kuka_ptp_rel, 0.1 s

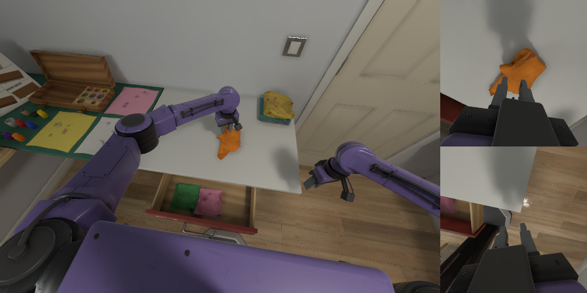R joints 78 81 82 123 -71 -86 46, 385 -305 913, -4 10 -99, 35 -93 -11, 28. L joints 77 10 90 56 -75 -94 101, 615 56 896, 7 2 -100, 44 -90 1, 27. Torso joints 818. Base. Head 9 57. Camera 119 10 1520, 53 8 -84, 15 -99 0

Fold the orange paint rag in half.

R: PTP_REL {A1 -0.27, A2 -1.25, A3 0.62, A4 -1.08, A5 0.36, A6 -0.32, A7 0.27}
L: PTP_REL {A1 0.35, A2 1.27, A3 -0.77, A4 2.73, A5 0.80, A6 -0.10, A7 5.20}
